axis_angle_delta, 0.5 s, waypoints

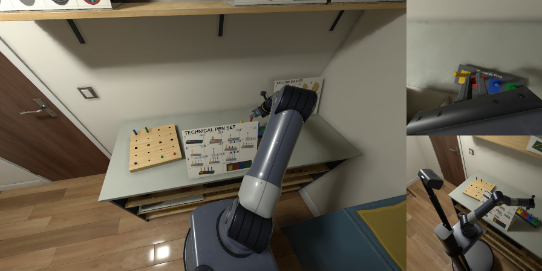R 639 -295 1002, 46 20 -87, 40 -92 0, 13. Base. Head -9 49. Camera 18 139 1598, 64 -11 -76, -16 -99 0

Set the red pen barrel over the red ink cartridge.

position: -0.2 -0.1 -2.0; gripper: 0.0
base: 0.0 0.0 0.0
